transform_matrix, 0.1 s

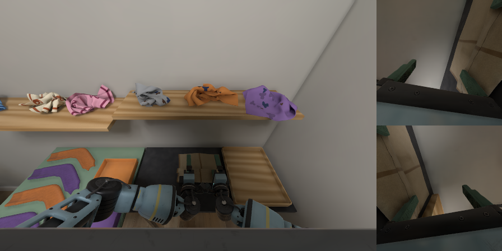R 464 -141 82, 99 0 -15, 15 -1 99, 110. L 466 -2 82, 99 0 -13, -13 1 -99, 109. Base. Head 0 42. Camera 110 0 680, 74 0 -67, 0 -100 0
right matrix: 0.004 0.149 0.989 0.464 1.000 -0.009 -0.002 -0.141 0.009 0.989 -0.149 0.082; gripper: 0.110
left matrix: 0.003 -0.133 0.991 0.466 -1.000 0.013 0.005 -0.002 -0.013 -0.991 -0.133 0.082; gripper: 0.109
base: 0.000 0.000 0.000
head: 0.001 0.733

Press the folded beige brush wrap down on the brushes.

right matrix: 0.004 0.150 0.989 0.457 1.000 -0.009 -0.003 -0.141 0.008 0.989 -0.150 0.081
left matrix: 0.003 -0.137 0.991 0.458 -1.000 0.014 0.005 -0.002 -0.014 -0.990 -0.137 0.080; gripper: 0.110
